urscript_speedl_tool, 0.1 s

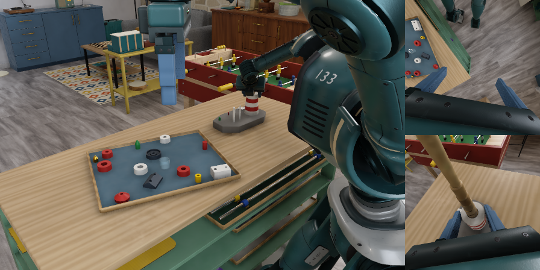R 204 505 1376, 19 70 69, 97 -1 -25, 51. L -45 170 518, 0 100 0, -6 0 -100, 110. Base. Camera 622, 0 45 89, 100 1 0

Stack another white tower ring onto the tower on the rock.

speedl(in_tool([0.005, -0.004, 0.000, -0.03, -0.02, 0.03]), a=5) # right
rq_move(110) # right
speedl(in_tool([0.000, 0.000, 0.000, 0.00, 0.00, 0.00]), a=5) # left
rq_move(0) # left
set_base([0.000, 0.000, 0.00])
